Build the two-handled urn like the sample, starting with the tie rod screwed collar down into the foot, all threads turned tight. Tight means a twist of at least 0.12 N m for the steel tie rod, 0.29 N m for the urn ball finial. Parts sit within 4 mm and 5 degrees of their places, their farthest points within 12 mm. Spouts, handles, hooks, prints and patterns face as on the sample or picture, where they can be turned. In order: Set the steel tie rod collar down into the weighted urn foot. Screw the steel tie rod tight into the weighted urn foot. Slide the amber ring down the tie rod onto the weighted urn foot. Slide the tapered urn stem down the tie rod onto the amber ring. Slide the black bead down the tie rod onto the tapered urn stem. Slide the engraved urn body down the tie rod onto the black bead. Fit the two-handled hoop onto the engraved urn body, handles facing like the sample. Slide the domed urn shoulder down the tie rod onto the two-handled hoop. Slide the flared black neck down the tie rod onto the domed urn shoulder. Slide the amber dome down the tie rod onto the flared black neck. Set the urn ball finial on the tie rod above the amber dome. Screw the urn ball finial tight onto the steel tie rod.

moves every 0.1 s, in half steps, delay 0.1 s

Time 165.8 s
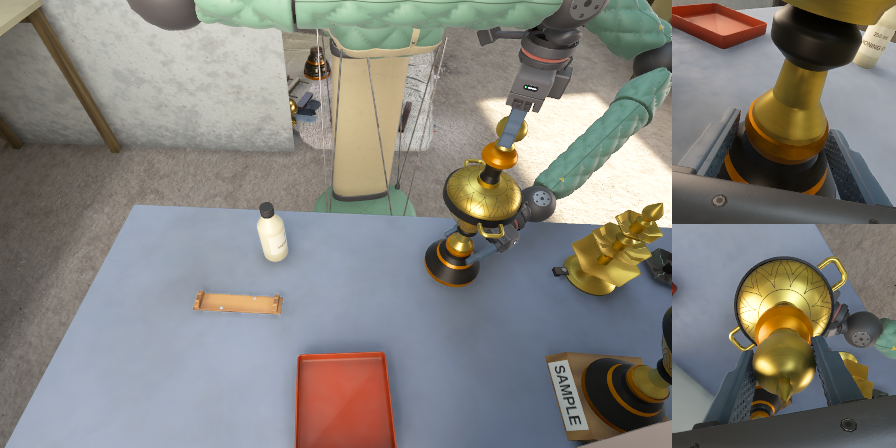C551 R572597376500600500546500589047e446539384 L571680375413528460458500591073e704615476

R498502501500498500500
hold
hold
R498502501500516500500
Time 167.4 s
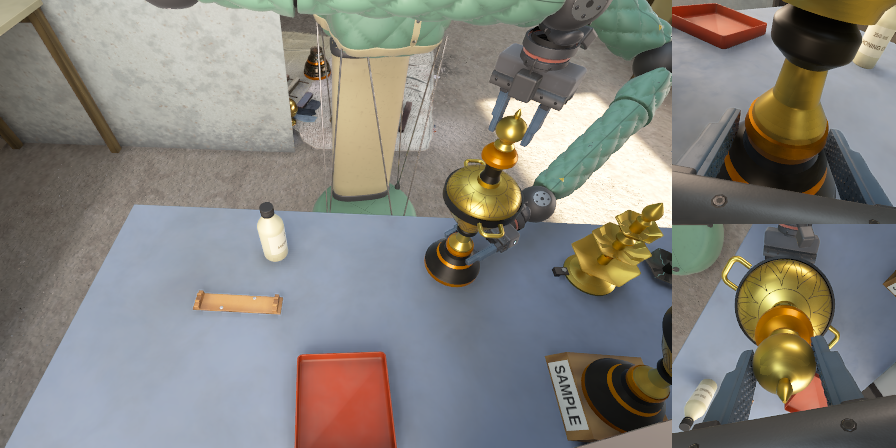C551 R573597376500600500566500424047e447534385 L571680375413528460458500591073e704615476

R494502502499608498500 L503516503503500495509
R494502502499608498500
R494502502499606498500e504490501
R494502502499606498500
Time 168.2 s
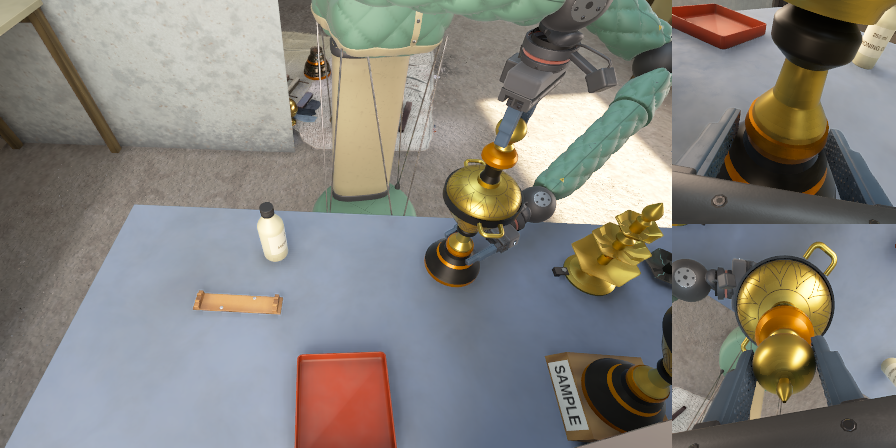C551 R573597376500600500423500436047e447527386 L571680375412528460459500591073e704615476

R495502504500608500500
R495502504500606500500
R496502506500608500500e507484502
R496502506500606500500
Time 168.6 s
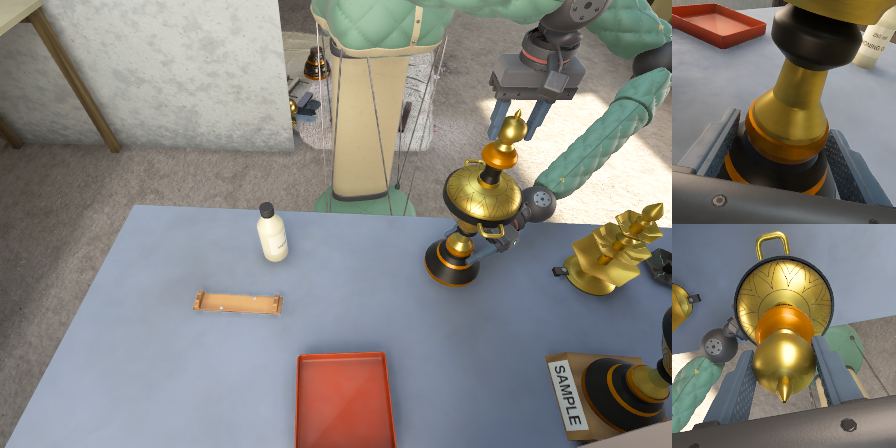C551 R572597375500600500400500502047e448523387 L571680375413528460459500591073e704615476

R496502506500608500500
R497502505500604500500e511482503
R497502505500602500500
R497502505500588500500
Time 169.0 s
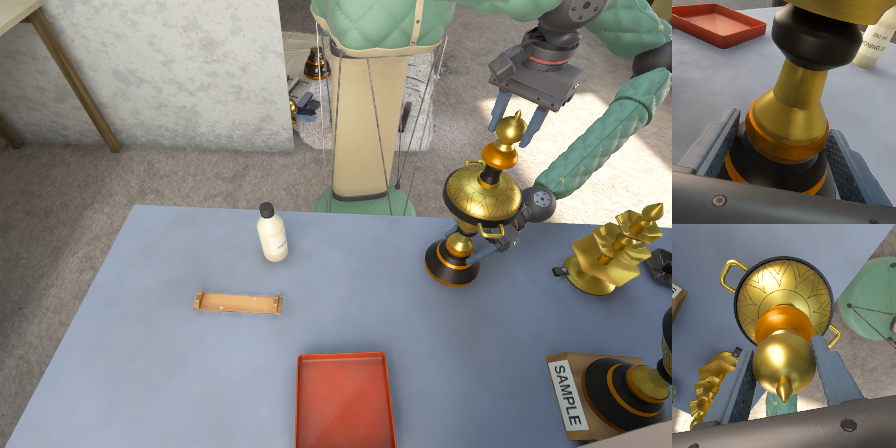C551 R572597376500600500438500579047e449517388 L571680375413528460459500591073e704615477

R497502503499570498500
R497502503500540500500
R499502503500514500500
hold
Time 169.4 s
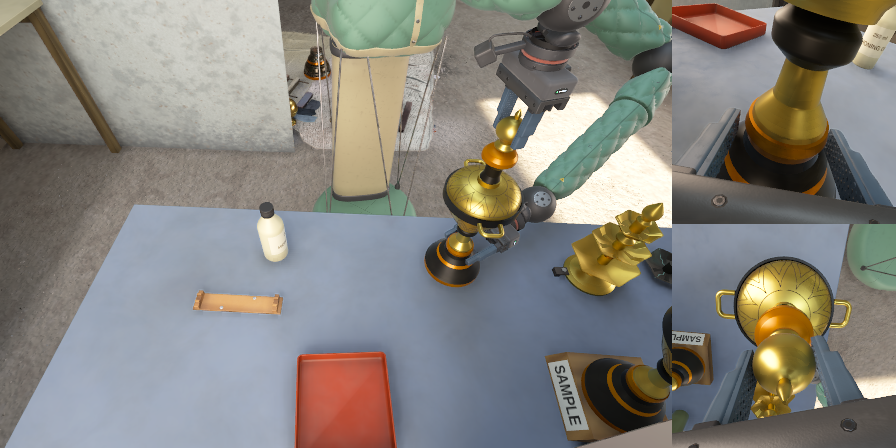C551 R572598376500600500475500597047e449514389 L571680375413528460459500591073e704615477

hold
R498496501
hold
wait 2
R497500503499484498510
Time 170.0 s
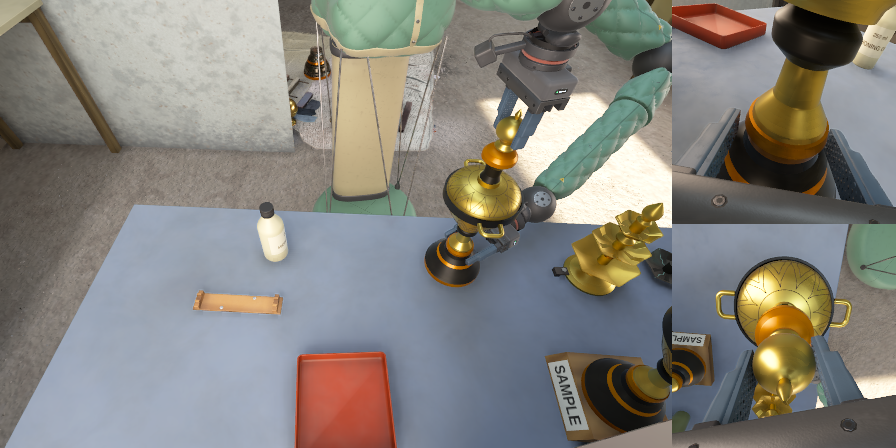C551 R572598376500600500476500597047e450514389 L571680375413528460459500591073e704615477

R497502503499462498500
R499502503500432500500
R499502503500404500500
R497500503500392500500
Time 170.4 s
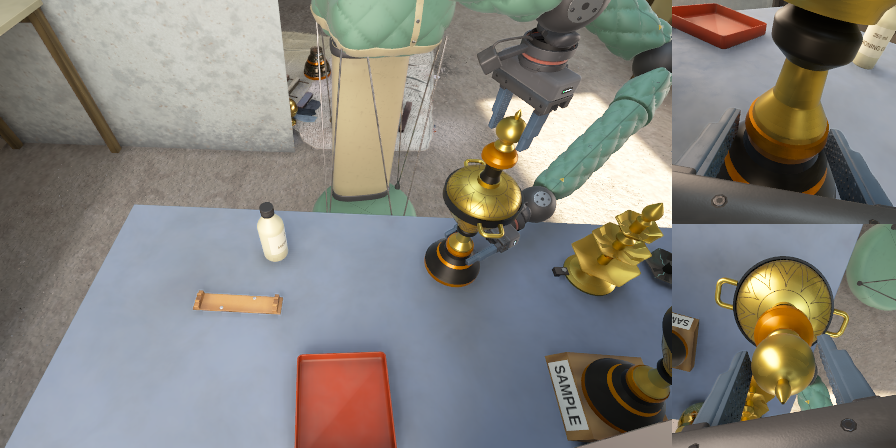C551 R572598376500600500457500590057e449516388 L571680375413528460459500591073e704615477

R497498503499390498500e497530492
R498498501499392498500
R498498501498388501500
R498498501498390501500
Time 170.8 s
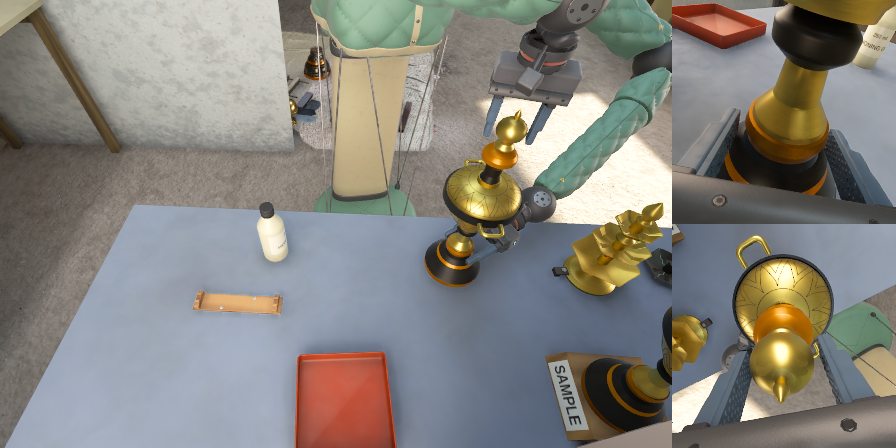C551 R572598376501600500402501522057e448522387 L571680375413528460459499591073e704615477

R497498503500392500500e504524494
R496498501500388500500
R498498501500388500500
R498500501500388500500
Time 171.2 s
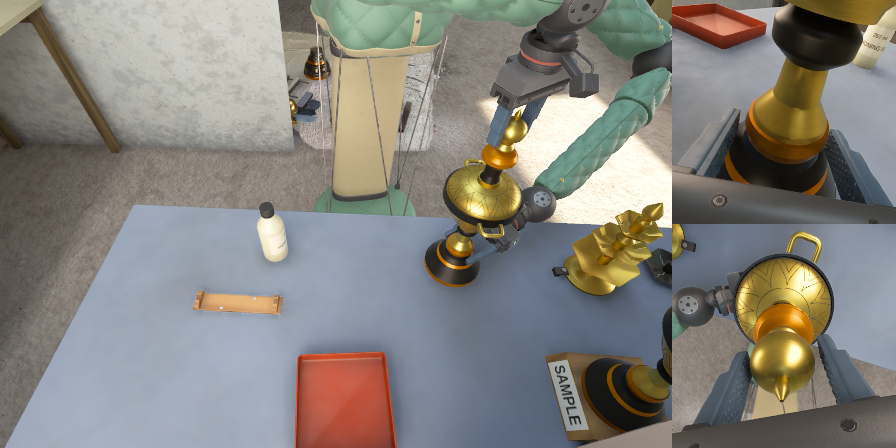C551 R572598376500600500418500443057e447526386 L571680375413528460459499591073e704615477

R499498503500392500500e503520495
R499498503497392499500
R497498503498390501500
R496500501500388500500
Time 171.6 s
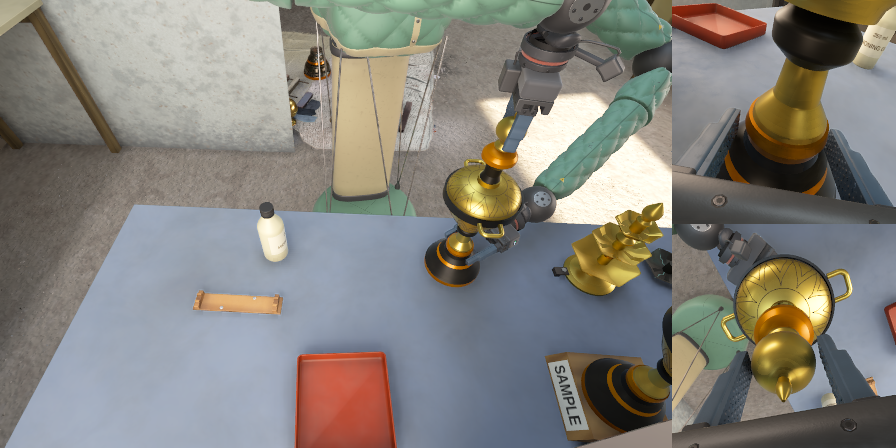C551 R572598376500600500487500401057e447530385 L571680375413528460459499591073e704615477

R498496501500390500500e505520496
R499498503500392500500
R499498503500390500500
R498498501500390500500e505518496
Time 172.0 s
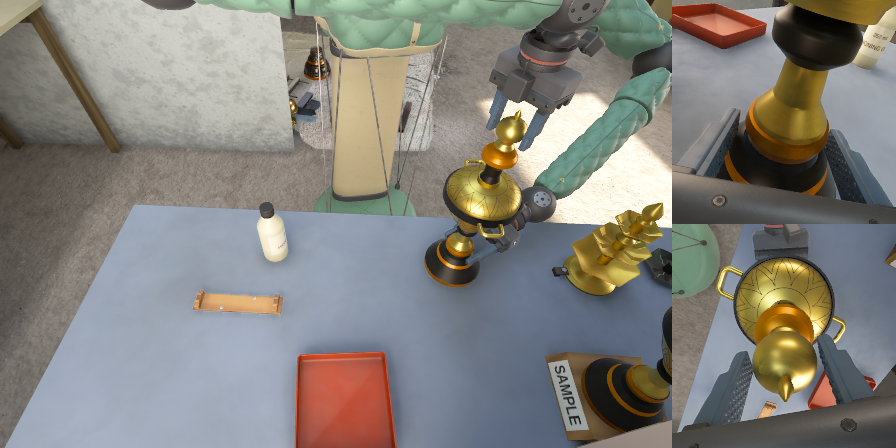C551 R572598376500600500565499424057e446534385 L571680375413528460459499591074e704615477

R496498501498392501500
R497498503498388501500
R499498503500392500500
R498498501500390500500e508514497
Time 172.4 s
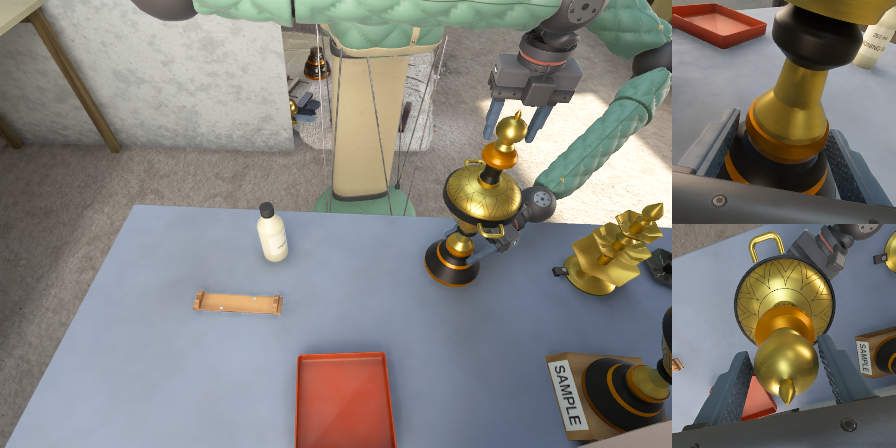C551 R572598376500600499600500497057e446537384 L571680375413528460458499591074e704615477

R496498501500392500500
R497496503500390500500
R499498503498394501500
R498498501498410501500e509512497
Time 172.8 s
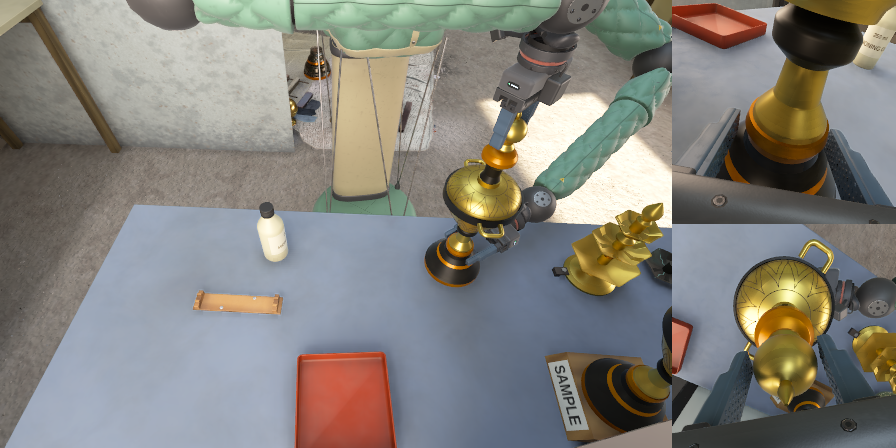C551 R572598376501600500569499573057e446540384 L571680375413528460458499591074e704615476

R498498501500434500460 L501514504
R499498503500476500460
R497498503500522500460
R496498501500562500460
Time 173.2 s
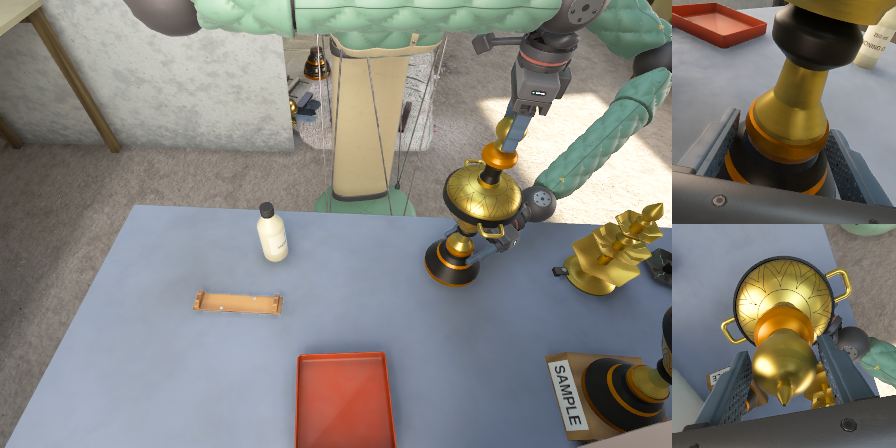C551 R572598376501600500527500596048e446541384 L571680375413528460458499591074e704615476

R496498501500590500490e508490499
R499498503500602500490
R497498503500602500490
R496498501500604500500
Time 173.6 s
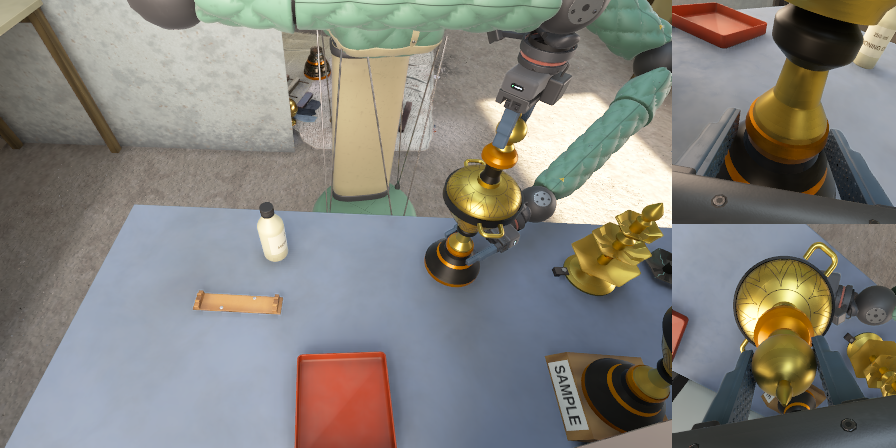C551 R572598376500600500577500564047e446539384 L571680375413528460458499591074e704615476

R496498501500604500500
R496498501500602500500e508492499
R496498501500602500500
R496498501500602500500
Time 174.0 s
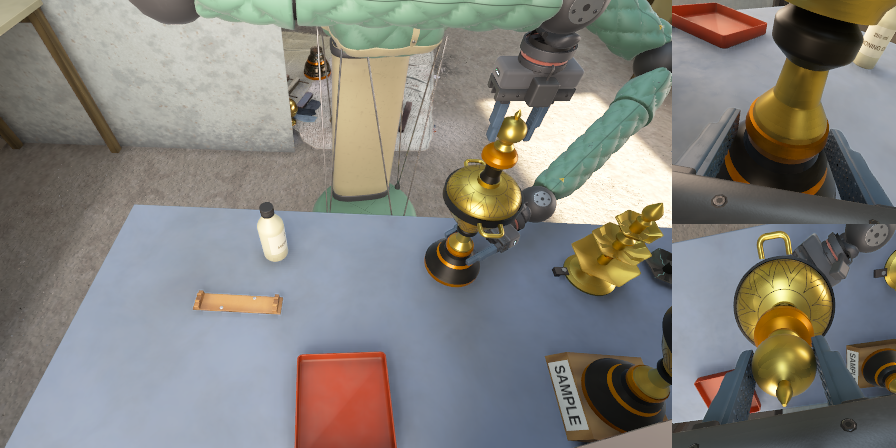C551 R572598376500600500600500500047e446537384 L571680375413528460458499591074e704615476

R496498501499606498500e506492500
R496498501499604498500
R496498501499602498500
R494498502499602498500e506492500
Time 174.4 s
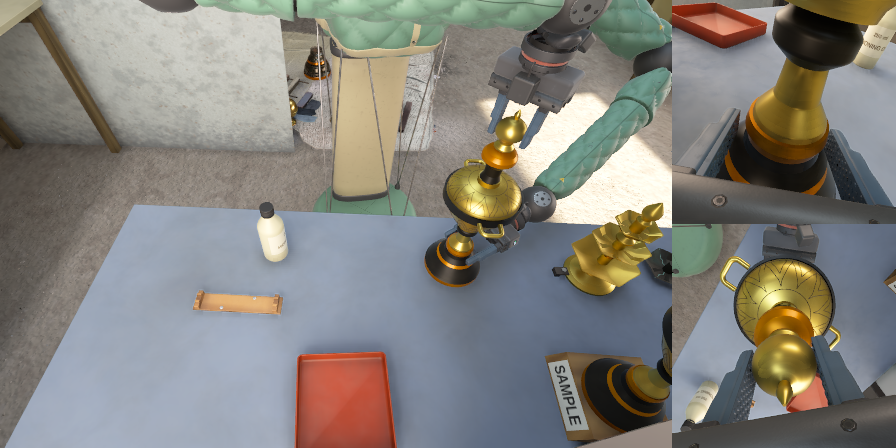C551 R572598376500600500571500430047e447534385 L571680375413528460458499591074e704615476

R494498502499602498500
R494498502499602498500
R494498502500602500500e506490500
R494498502500602500500
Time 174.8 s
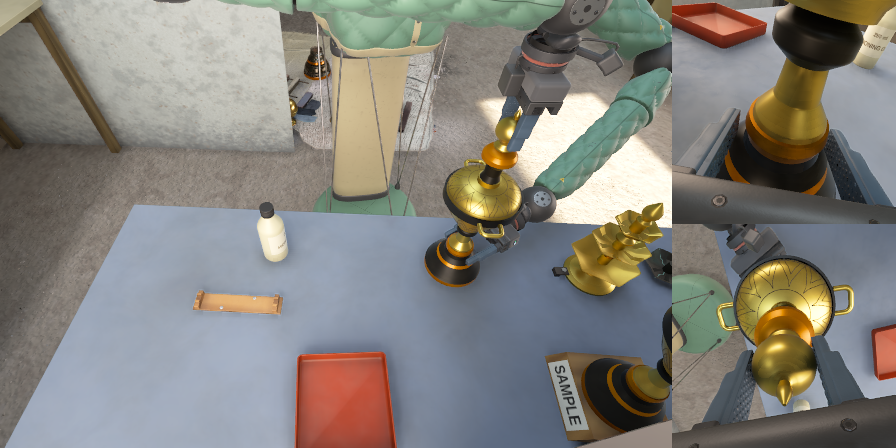C551 R573598376500600500501500400047e447531385 L571680375413528460458499591074e704615476

R495498504500604500500
R495498504500606500500e511488501
R495498504500604500500
R495498504500602500500
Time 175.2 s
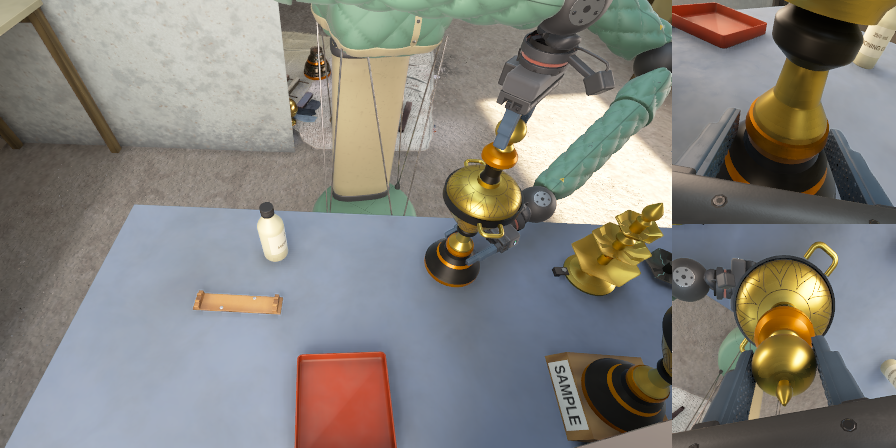C551 R572599376500600500423500436047e447527386 L571680375413528460459499591074e704615476

R495498504500602500500
R495498504500602500500e509484501
R495498504500604500500
R497498503500604500500
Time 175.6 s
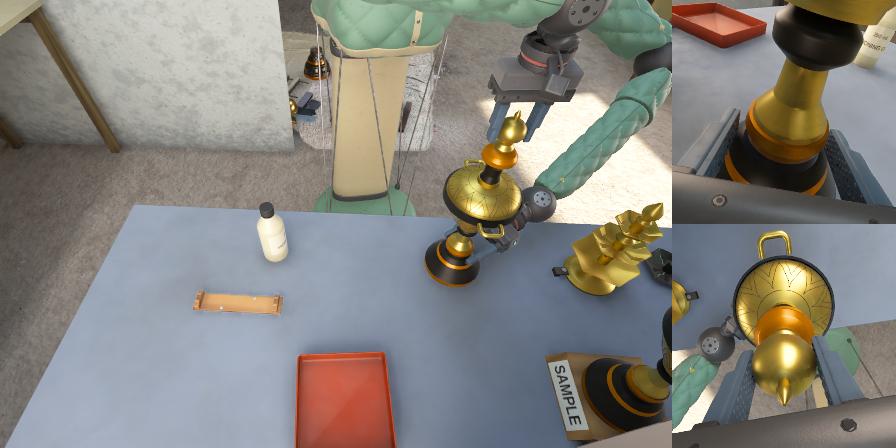C551 R572599376500600500400500508047e448523387 L571680375413528460459499591074e704615476

R497498503499602498500e511482503
R497498503499604498500
R497498503499598498500
R497498503499586498500
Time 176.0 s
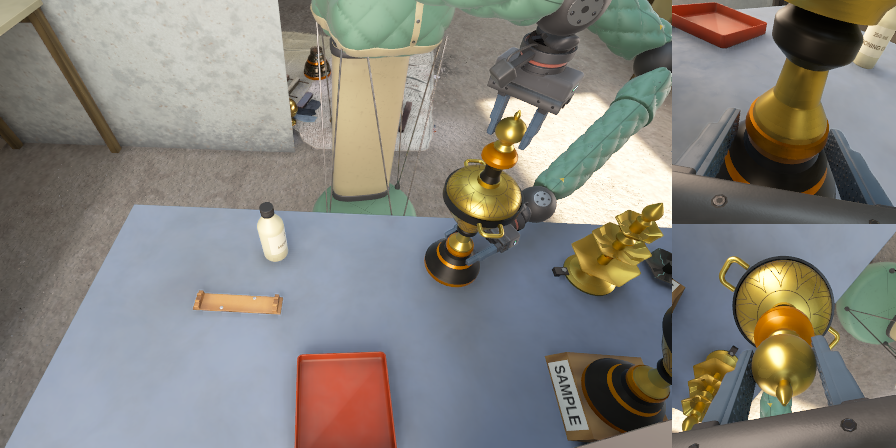C551 R572599376500600500435500576047e449518388 L571680375413528460459499591074e704615476

R497498503499566498500
R497498503499536498500
hold
hold
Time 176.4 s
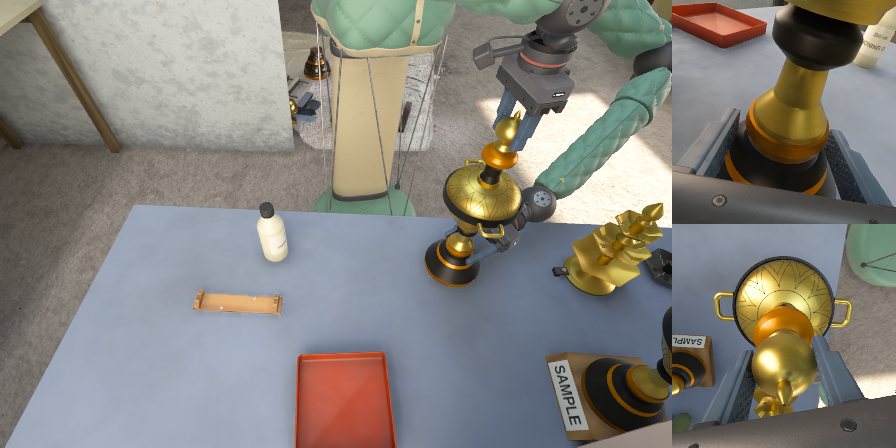C551 R572599376500600500480500598047e449515388 L571680375413528460459499591074e704615476

R499498503500484500510
R499498503500464500509
R497498503500434500500
R497498503500410500500e502524493
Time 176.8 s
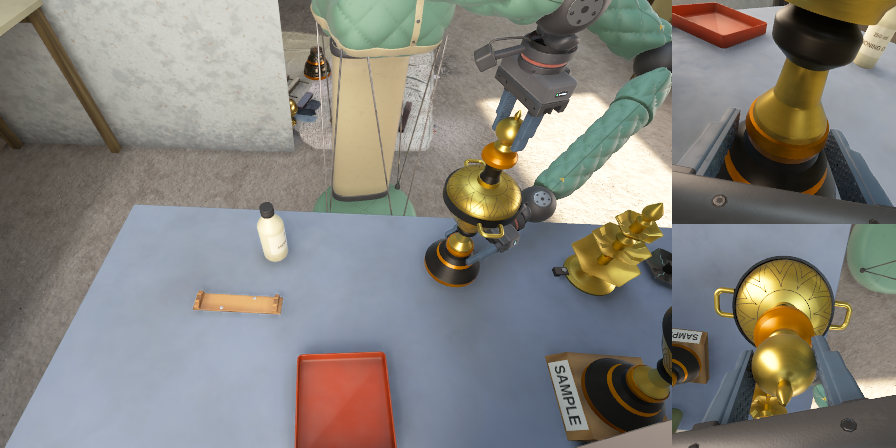C551 R572599376500600500468500595048e449516388 L571680375413528460458499591074e704615476

R498498501500398500500
R498496501499396498500
R499498503499398498500
R496498501498398501500e504526492
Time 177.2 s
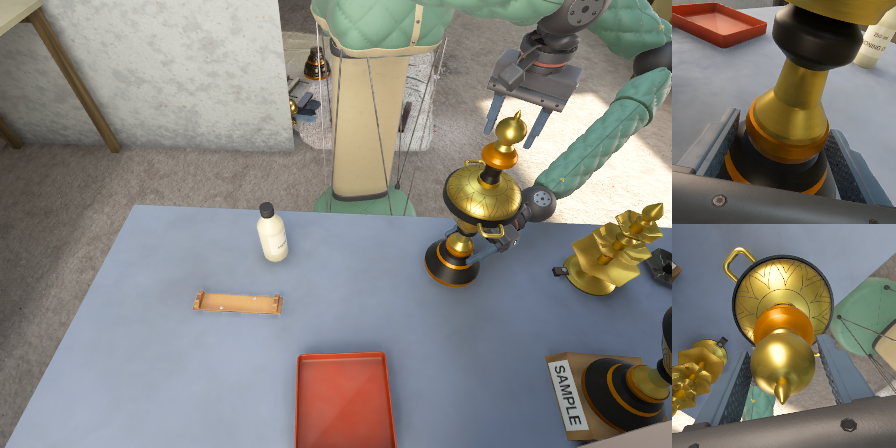C551 R572598376501600500413500549056e448521387 L571680375413528460458499591074e704615476

R496498501498396501500
R499498503500398500500
R499498503500398500500e504524494
R498498501500398500500
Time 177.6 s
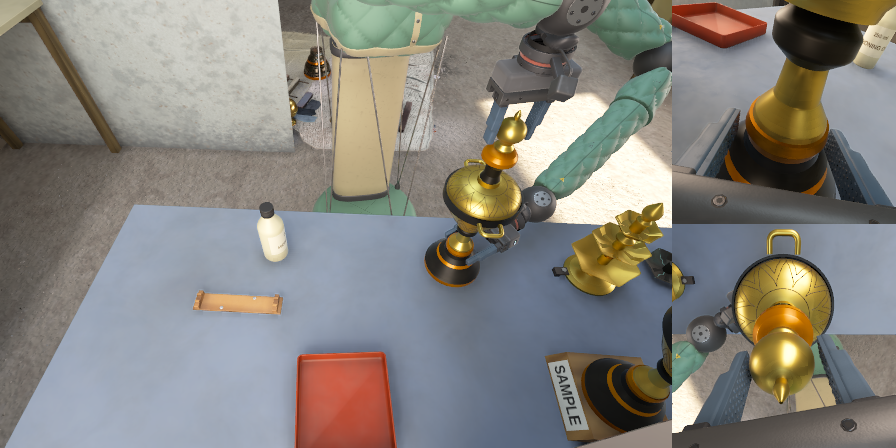C551 R572599376500600500404500473056e447526386 L571680375413528460458499591074e704615476

R496498501498396501500
R496498501500396500500
R499496503500398500500e503522495
R499498503500396500500
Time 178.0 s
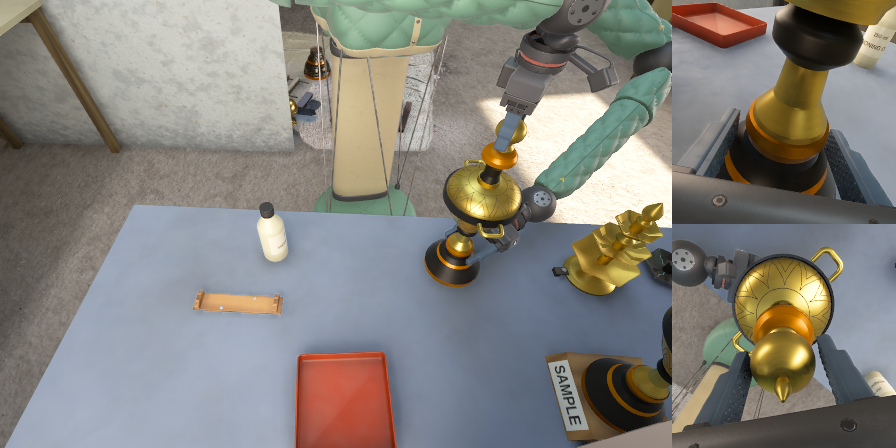C551 R572598376500600500450500414056e447530385 L571680375413528460458499591074e704615476

R497500503500398500500e505518496
R496498501500398500500
R498496501500398500500
R498498501500396500500
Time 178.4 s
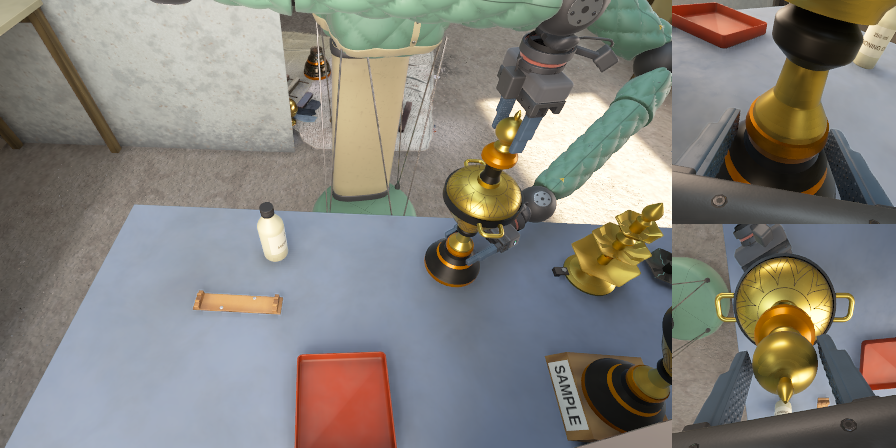C551 R572599376500600500516500401056e447532385 L571680375413528460458499591074e704615476

R499500503500398500500e507518496
R499498503500396500500
R499496503499394498500
R496498501499398498500e501520497
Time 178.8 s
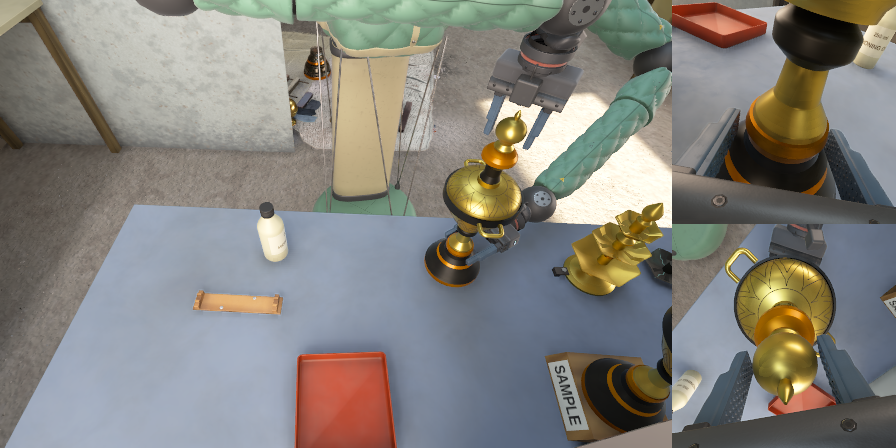C551 R572599376500600500587500450056e447536384 L571680375413528460458499591074e704615476

R496498501498396501500
R499498503498398501500
R499498503500398500500e509514497
R496498501500396500500
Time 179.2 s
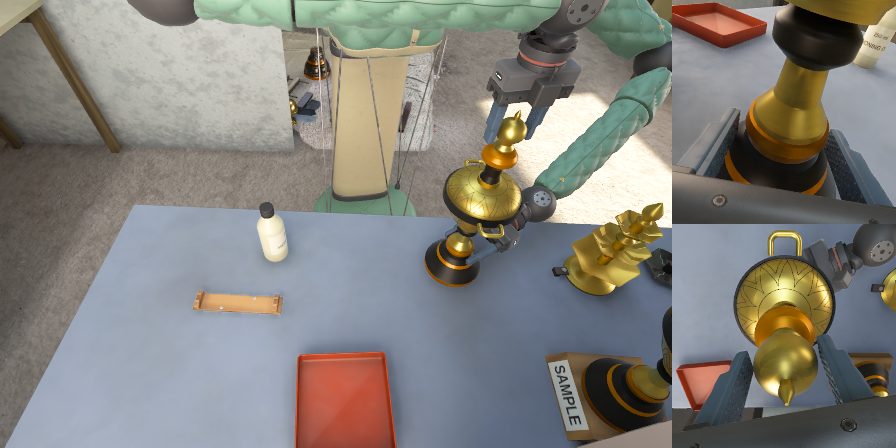C551 R572599376501600499597500525056e446539384 L571680375413528460458499591074e704615476

R496496501500398500500
R497498503498398501500
R498498501498414501500
R498498501500436500460e506506498
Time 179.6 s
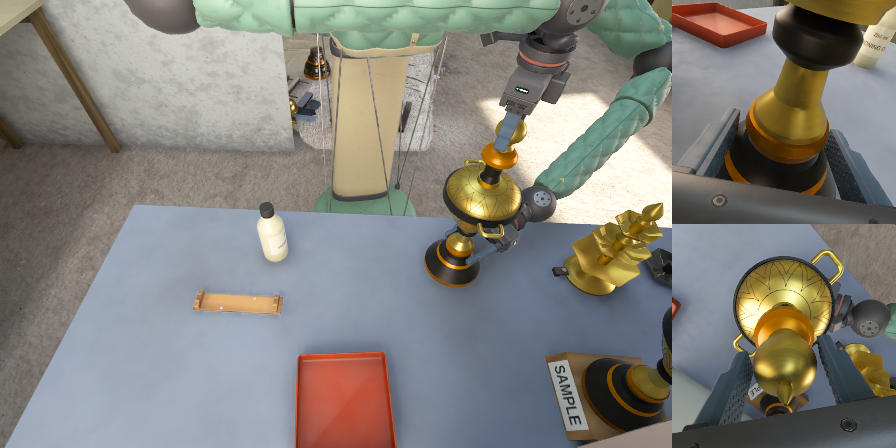C551 R572598376501600500551500586056e446541384 L571680375413528460458499591074e704615476

R499498503500478500460
R499498503500522500460
R498498501500562500490
R497498503500590500490
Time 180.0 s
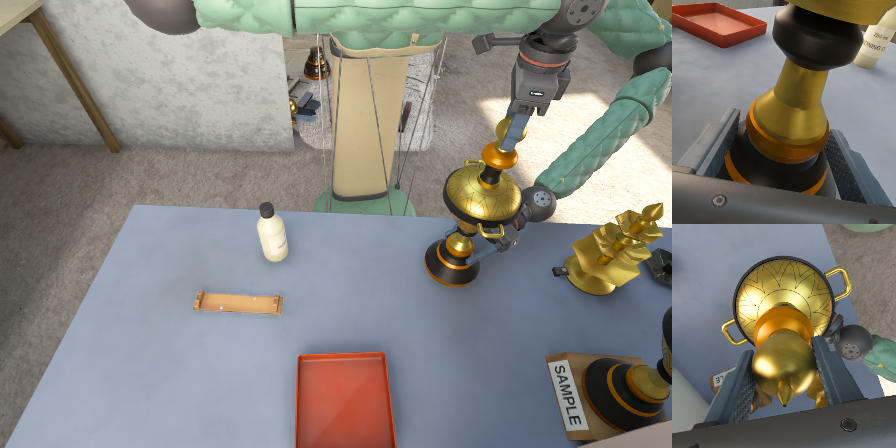C551 R572599376501600500533500594047e446541384 L571680375413528460458499591074e704615476

R497498503500600500490
R498498501500604500500e508490499
R498498501500602500500
R496498501500602500500
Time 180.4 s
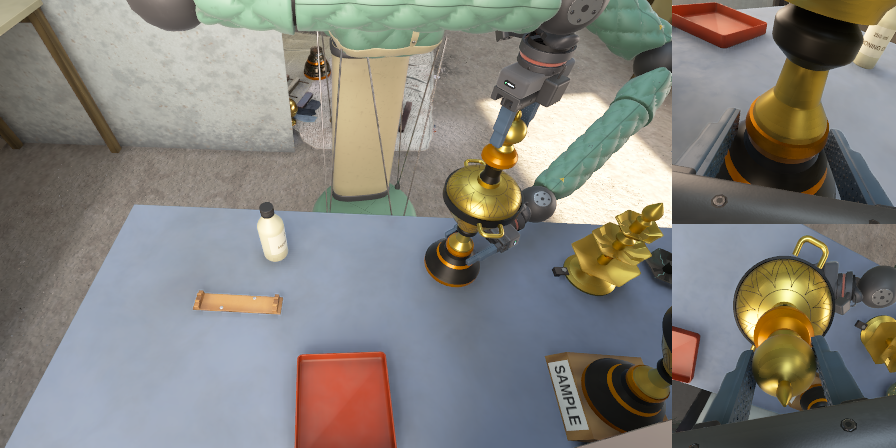C551 R572599376500600499588500547047e446539384 L571680375413528460458499591074e704615476

R496498501502604499500
R496498501502602499500e508492499
R496498501499604498500
R496498501499602498500
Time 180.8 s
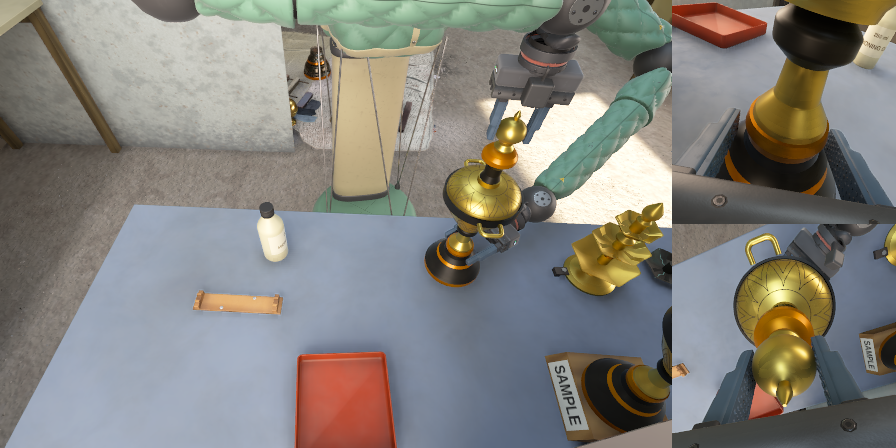C551 R572599376500600500596500472047e446536384 L571680375413528460458499591074e704615476

R496498501499600498500
R494498502499604498500e506492500
R494498502499602498500
R494498502499602498500
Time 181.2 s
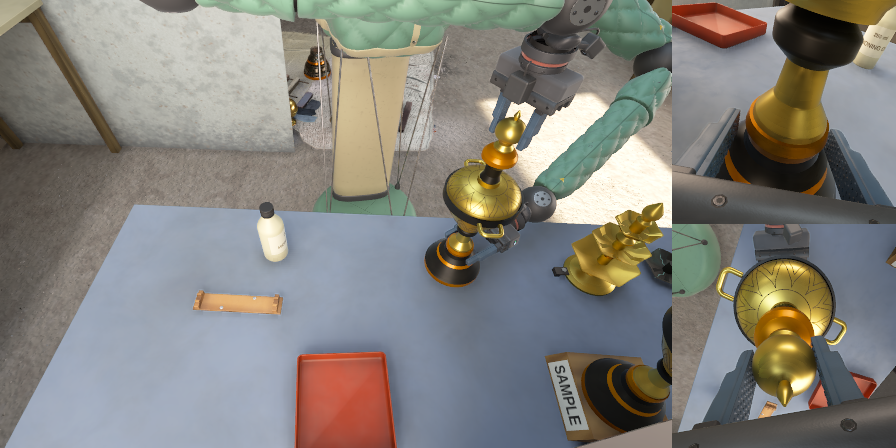C551 R573599376500600500548500413047e447534385 L571680375413528460458499591074e704615476

R494498502499604498500
R494498502499604498500e504490501
R494498502499604498500
R495498504500604500500
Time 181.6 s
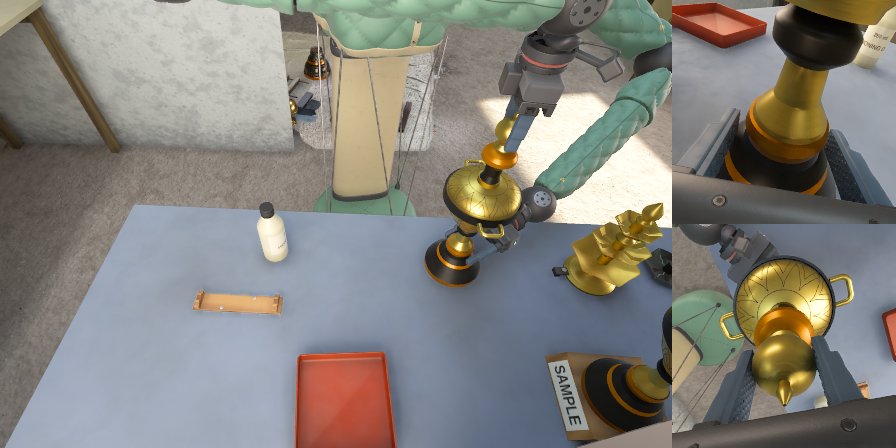C551 R573599376500600500473500404047e447531385 L571680375413528460458499591074e704615476

R495498504500604500500e504488501
R495498504500604500500
R495498504500602500500
R495498504500604500500e509486501
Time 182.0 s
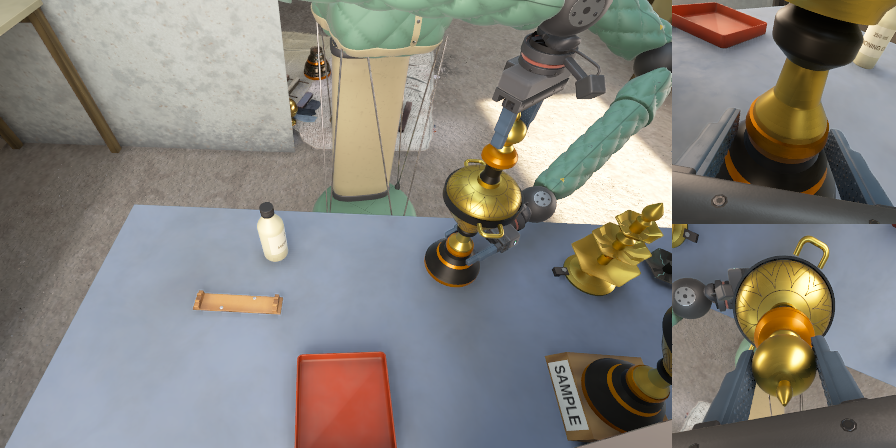C551 R573599376500600500413500451047e447527386 L571680375413528460458499591074e704615476

R496498506500602500500
R496498506499604498500
R496498506499604498500
R497498505499602498500e507484502
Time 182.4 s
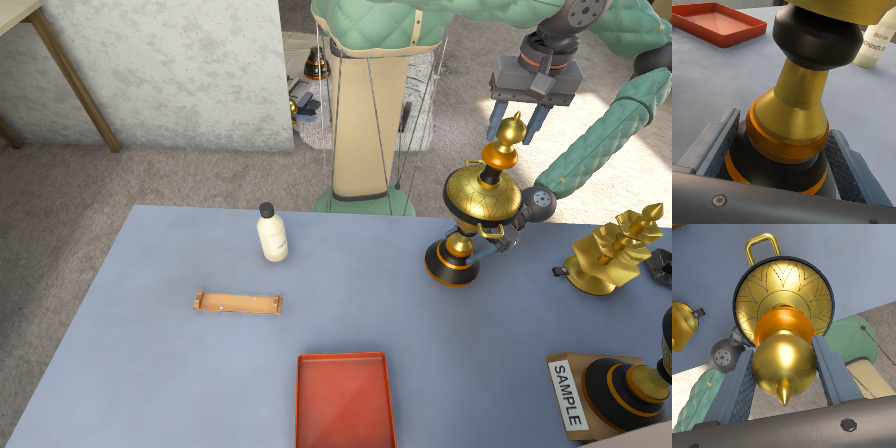C551 R572599375500600500404500527047e448523387 L571680375413528460459499591074e704615476

R497498505499602498500
R497498505499600498500
R497498503499586498500
R497498503499566498500
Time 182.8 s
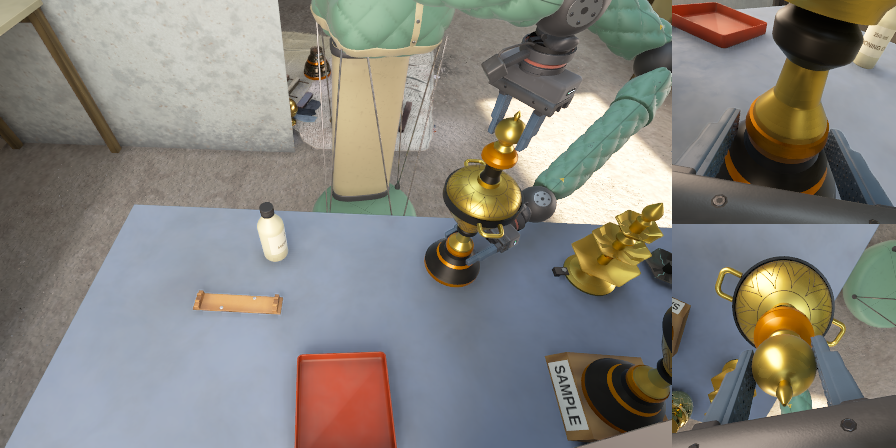C551 R572599376500600500450500587047e449518388 L571680375413528460458499591074e704615476

R499498503499538498500
hold
hold
R499498503499484498510
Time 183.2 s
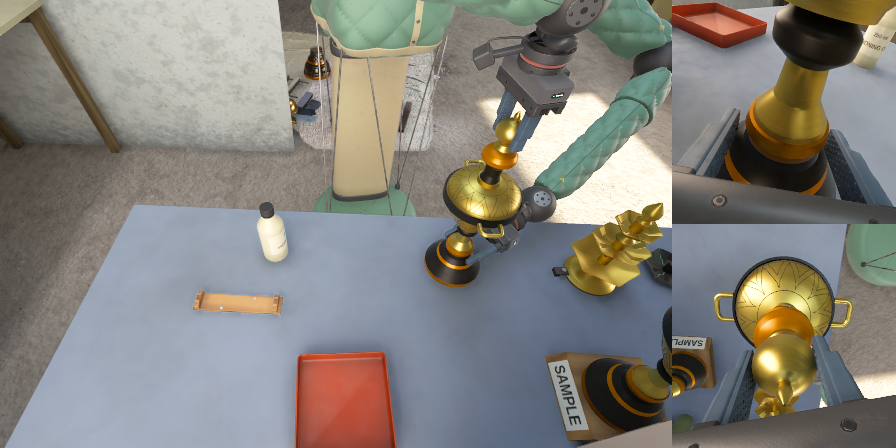C551 R572599376500600500479500598047e449517388 L571680375413528460458499591074e704615476

R499498503499464498500e505510496
R499498503499434498500
R497498503500406500500
R496498501498394501500
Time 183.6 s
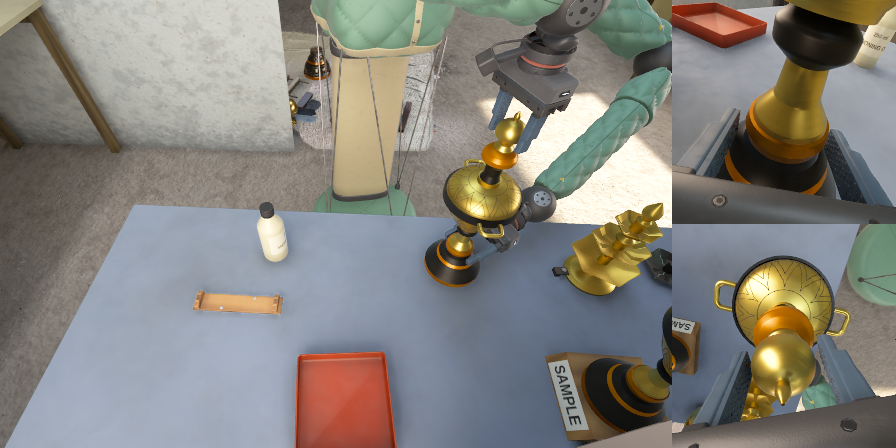C551 R572599376501600500453500588057e449518388 L571680375413528460458499591074e704615476

R498498501497394499500
R496498501500394500500e502528493
R496498501500392500500
R499498503500396500500
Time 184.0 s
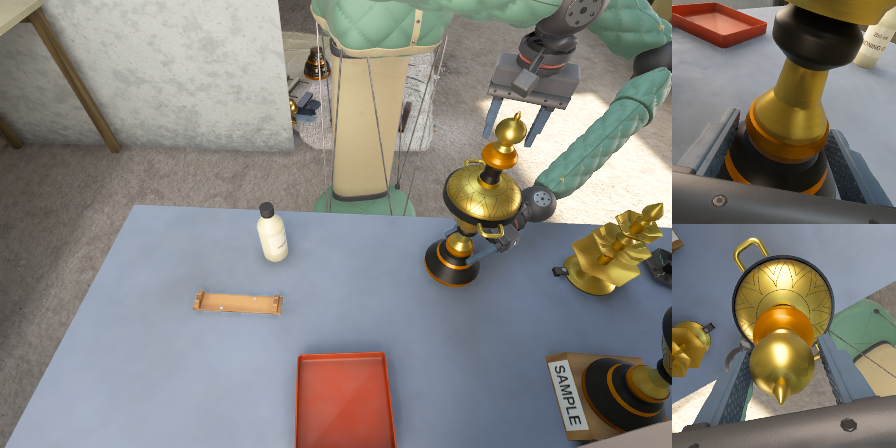C551 R572599376500600500404500527057e448523387 L571680375413528460458499591074e704615476

R499498503500394500500
R498496501498394501500e504522494
R496498501498392501500
R497498503500392500500
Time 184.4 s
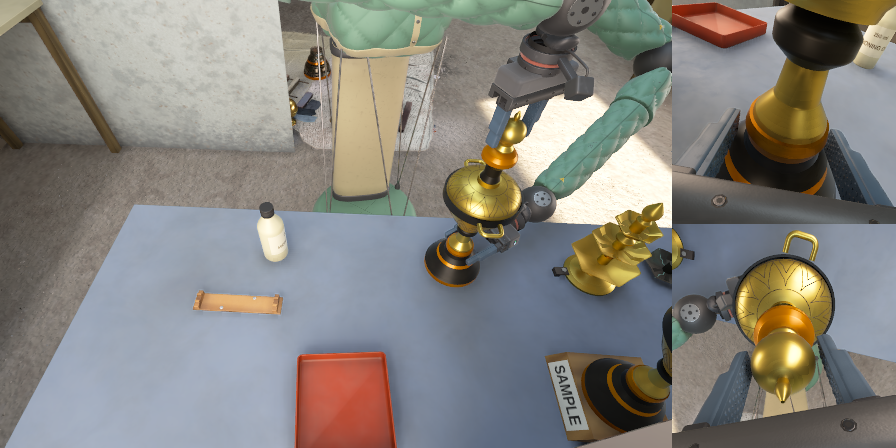C551 R572599376500600500414500450057e447528386 L571680375413528460458499591074e704615476

R499498503500396500500e503522495
R498498501500394500500
R499498503500394500500
R497498503500392500500e507522496
